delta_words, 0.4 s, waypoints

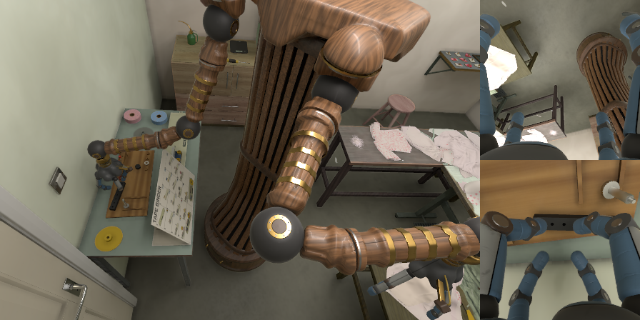R -544 1237 741, 0 100 1, -74 0 -68, 58, tips 0 -39 179, 38 0 179, 0 39 179, -39 0 179. L 535 738 190, 0 100 0, -91 0 -42, 195, tips 0 110 179, 110 0 179, 0 -110 179, -110 0 179. Base. Camera 1339, 8 79 60, 100 -10 0

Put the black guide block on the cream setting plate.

R left 3 down 73 away 5 cw 1 open 1t500500500i500500500m500501500r500500500 L away 1 tipaway 0 B500500500
